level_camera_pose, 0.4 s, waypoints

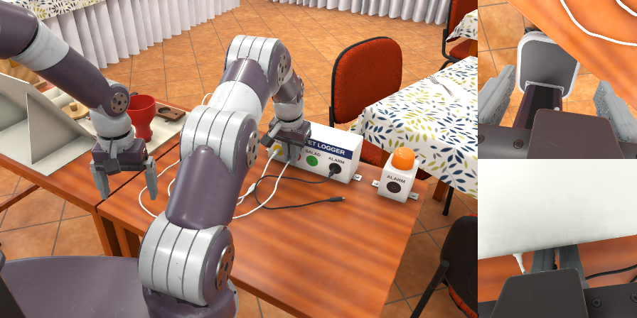R 129 622 859, 12 97 19, 85 0 -53, 10. L -244 549 639, 0 100 0, 100 0 -4, 94. Base. Camera 674, -1 59 81, 100 2 0
R532656465512597519585500447010 L439637410500600500600500496094 B500500500

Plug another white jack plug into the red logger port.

R533655466513597521585500447000
